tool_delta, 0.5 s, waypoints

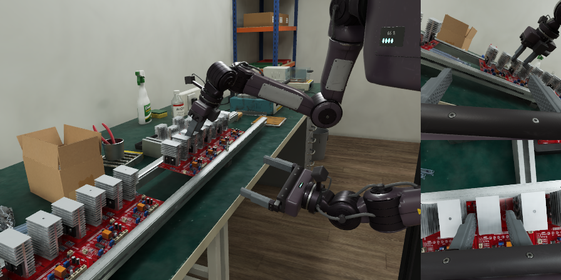R -68 296 992, -46 87 21, 41 0 91, 42. L 101 330 727, -83 -17 53, 55 -34 76, 110. Camera 428, -1 31 95, 100 4 0

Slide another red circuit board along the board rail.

R497499507500500500500 L500500500
